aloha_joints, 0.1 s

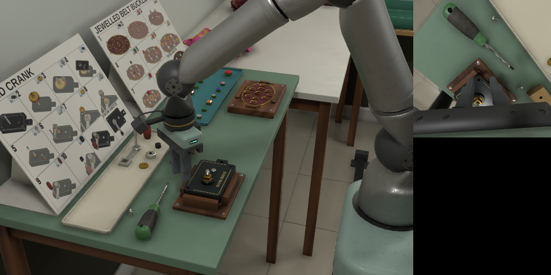R joints -22 20 -7 110 3 51 -40, 487 130 87, 0 0 -100, 80 -60 0, 27. Torso joints 463. Camera 129 976 729, 28 -81 -52, -95 -32 -1
[-0.387, 0.344, -0.124, 1.912, 0.051, 0.891, -0.691, 0.25, 0.463]

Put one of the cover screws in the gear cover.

[-0.355, 0.405, -0.060, 1.826, 0.026, 0.913, -1.077, 0.23, 0.464]
